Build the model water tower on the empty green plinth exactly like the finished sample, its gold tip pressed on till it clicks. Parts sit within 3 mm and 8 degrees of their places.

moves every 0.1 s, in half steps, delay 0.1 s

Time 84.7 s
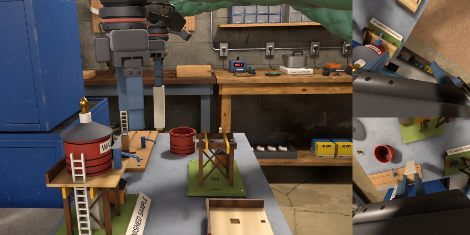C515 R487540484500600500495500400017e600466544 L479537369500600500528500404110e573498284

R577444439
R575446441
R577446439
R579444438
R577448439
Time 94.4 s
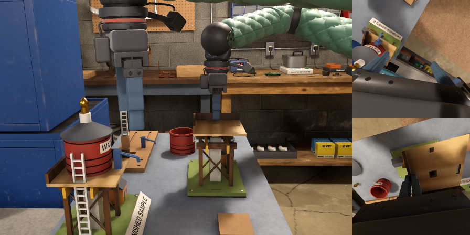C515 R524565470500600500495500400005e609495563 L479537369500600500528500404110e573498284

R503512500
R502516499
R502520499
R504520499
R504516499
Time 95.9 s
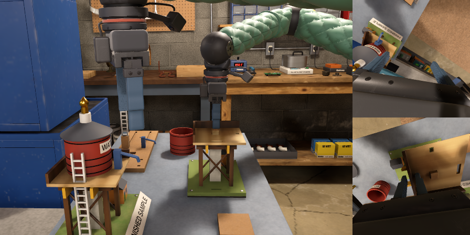C515 R524571470500600499495499400022e608496563 L479537369500600500528500404110e573498284

hold
R500476500
R494452505
R469442523
R445450543500500500504
R425464557
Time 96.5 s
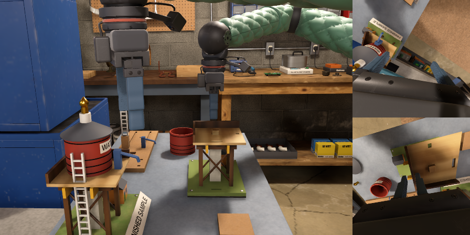C515 R519561473500600499495499400022e609492562 L479537369500600500528500404110e573498284

R417478560
R413482561
R413482561
R413482561
R414482563
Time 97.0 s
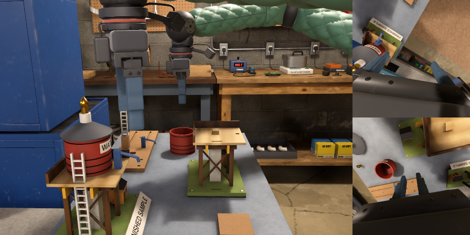C515 R495555490500600499495499400026e602486556 L479537369500600500528500404110e573498284

R414484563
R416484561
R416484559
R415484560
R415484560
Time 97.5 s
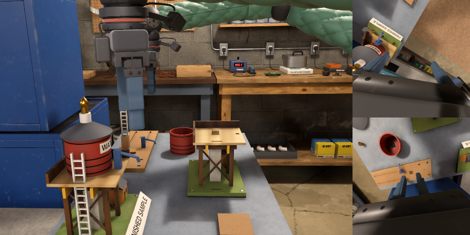C515 R471551507501600499495499400026e590481546 L479537369500600500528500404110e573498284

R416490561
R419510559
R431536549
R460556530
R486564511
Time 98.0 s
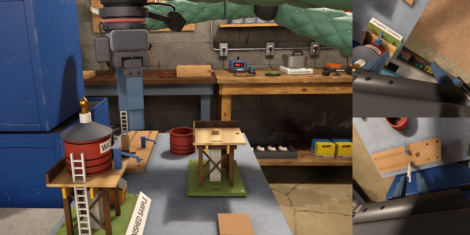C515 R450554522501600499495499400026e576484536 L479537369500600500528500404110e573498284

R501554504
R503534500
R503514497
hold
hold
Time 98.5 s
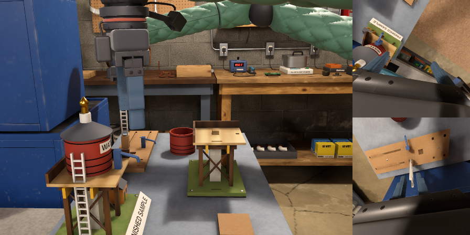C515 R449564523500600499495499400026e575487537 L479537369500600500528500404110e573498284

hold
hold
hold
R506498501
hold
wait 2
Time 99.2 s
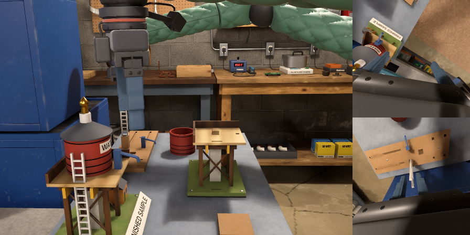C515 R449564523500600499495499400026e575487537 L479537369500600500528500404110e573498284

R504498499500500500474
hold
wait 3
R503498497
hold
hold
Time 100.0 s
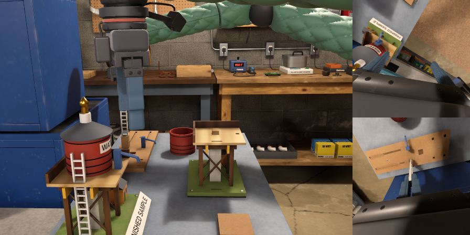C515 R449564523500600499495499400005e575487537 L479537369500600500528500404110e573498284

hold
R504474499
R504446499
R504416499
R506398498
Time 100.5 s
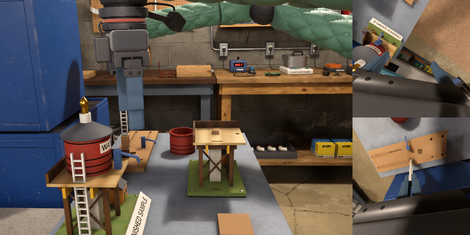C515 R449554523500600499495499400005e576484536 L479537369500600500528500404110e573498284

R512392490
R522402479
R544430456
R565460431
R575474421
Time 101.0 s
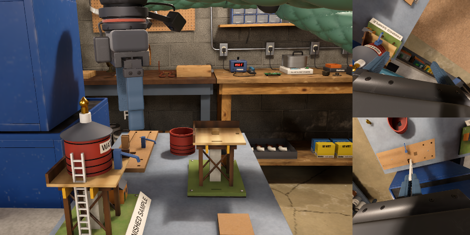C515 R457532513499600500495500400005e584475538 L479537369500600500528500404110e573498284

R575478418
R576480417
R576480417
R575478418
R575478418
